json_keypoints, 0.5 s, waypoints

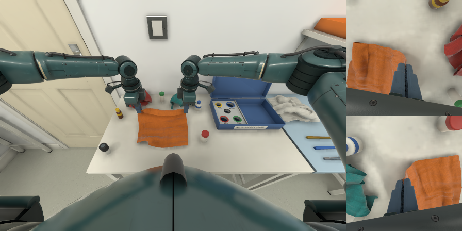R 501 -60 94, -1 2 -100, -100 0 1, 2. L 498 162 95, 0 0 -100, 100 0 0, 2. Base. Head 0 48. Camera 108 0 489, 67 0 -74, 0 -100 0
{"right": {"points": [502.5, -62.2, 214.2, 512.0, -59.8, 94.1, 490.4, -59.9, 94.4]}, "left": {"points": [498.1, 162.1, 214.8, 509.4, 162.0, 94.8, 487.5, 162.0, 94.7]}, "base": [0.0, 0.0, 0.000], "head": [0.000, 0.838]}

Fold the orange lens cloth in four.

{"right": {"points": [496.0, -62.2, 219.7, 504.9, -59.8, 99.6, 484.9, -59.9, 99.8]}, "left": {"points": [492.2, 161.8, 220.5, 502.3, 161.5, 100.5, 482.3, 161.4, 100.5]}, "base": [-0.2, 0.2, 0.000], "head": [-0.002, 0.836]}
